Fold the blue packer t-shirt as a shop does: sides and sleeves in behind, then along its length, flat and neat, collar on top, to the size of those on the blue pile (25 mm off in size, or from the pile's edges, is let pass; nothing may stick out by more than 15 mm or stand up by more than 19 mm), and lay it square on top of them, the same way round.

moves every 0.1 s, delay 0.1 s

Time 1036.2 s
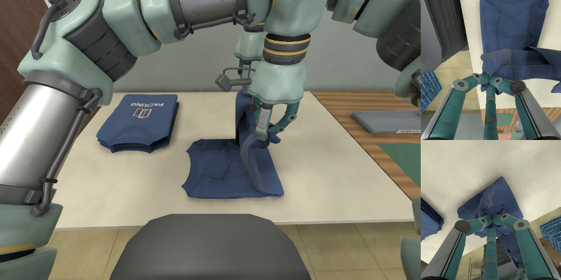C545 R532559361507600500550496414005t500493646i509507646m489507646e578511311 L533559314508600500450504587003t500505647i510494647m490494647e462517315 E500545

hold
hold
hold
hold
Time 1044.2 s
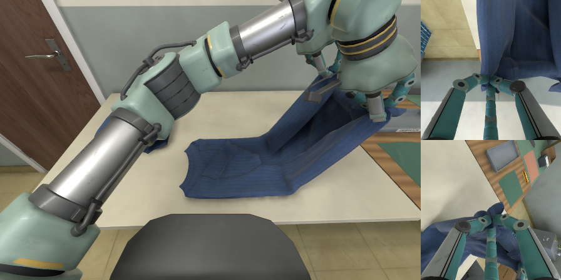C545 R584546363567574501538467413004t500493646i509507646m490507646e578496300 L585546316567574501462534586003t500505647i510494647m490494647e484534314 E500545

R499509498 L499508498501500502500
R499511498500500502500 L498511499501501503500
R499514498500499503500 L497514498500501503500
R499515499500500504500 L496515498500500504500
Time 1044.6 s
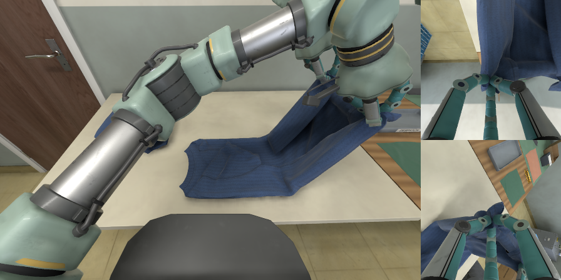C545 R584550363565576501538468414004t500493646i509507646m490507646e580497301 L585550316565576501461532586003t500505647i510494647m490494647e484535314 E500545

R498516498500500504500 L495515498500500504500
R498516498500500505500 L494515499500500505500
R497514498500500505500 L492513499500500505500
R496510498500500505500e510512506 L489510498500500505500
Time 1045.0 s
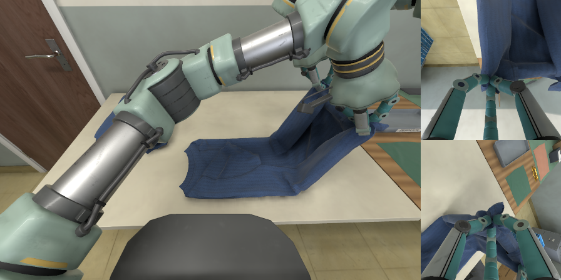C545 R584556363561579501540469414004t500493646i509507646m490507646e583500302 L584556316561579500460530586003t500505647i510494647m490494647e484537314 E500545

R491506498500500505500 L485506498500500505500
R485504498500500505500 L481503498500500505500
R478502498500500505500 L477502498500500505500
R473501498500500505500 L473501497500500505500
